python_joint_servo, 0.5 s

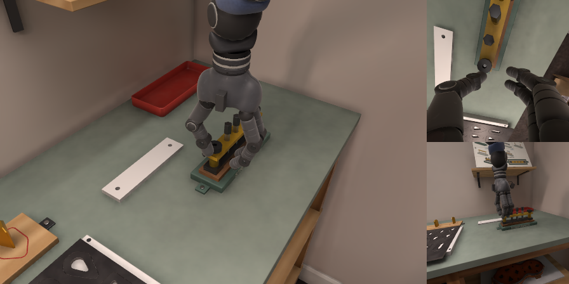R joints 138 33 -126 113 -69 33 -47, 688 -179 962, 0 0 -100, -85 -53 0, 38, tips 0 -35 178, 15 26 178, -15 26 178. Torso joints 465. Base. Camera 297 172 1403, 60 -50 -62, -61 -79 4
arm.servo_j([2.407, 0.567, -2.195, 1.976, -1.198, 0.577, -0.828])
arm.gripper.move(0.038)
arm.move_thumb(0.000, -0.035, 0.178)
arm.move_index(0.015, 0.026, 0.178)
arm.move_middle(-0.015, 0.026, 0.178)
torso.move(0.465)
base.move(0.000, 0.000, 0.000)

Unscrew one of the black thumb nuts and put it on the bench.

arm.servo_j([2.425, 0.606, -2.241, 1.954, -1.212, 0.581, -0.906])
arm.gripper.move(0.029)
arm.move_thumb(0.000, -0.025, 0.176)
arm.move_index(0.015, 0.027, 0.178)
torso.move(0.464)
